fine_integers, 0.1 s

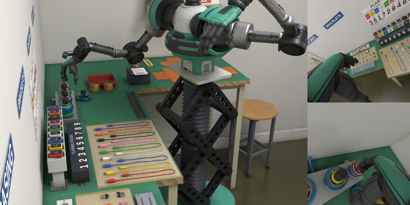R 485 -369 929, -1 0 -100, 38 -92 0, 62, tips 15 8 124, 24 85 126, 6 86 125, -10 40 65, -21 39 58. L 236 476 1279, 0 0 -100, -100 0 0, 96, tips 15 12 123, 21 -106 124, 4 -106 125, -13 -107 122, -28 -104 102. Base. Camera 1032 1515 1634, -44 -81 -39, -88 48 0
48472,-36918,92856,-30810,-6128,127,6203,1458,839,12422,2390,8535,12571,648,8550,12537,-977,4001,6502,-2130,3863,5797,23596,47589,127898,22215,-22187,-1,9600,1508,1200,12309,2108,-10568,12423,399,-10622,12529,-1252,-10687,12155,-2812,-10442,10219,0,0,0

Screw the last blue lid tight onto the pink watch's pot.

46699,-37798,92630,-30165,-8792,128,6218,1481,837,12415,2383,8515,12571,599,8600,12529,-984,3976,6552,-2128,3876,5950,23602,47576,127905,22221,-22191,-8,9600,1508,1198,12309,2108,-10568,12423,399,-10622,12529,-1252,-10687,12155,-2812,-10442,10219,-7,2,-2
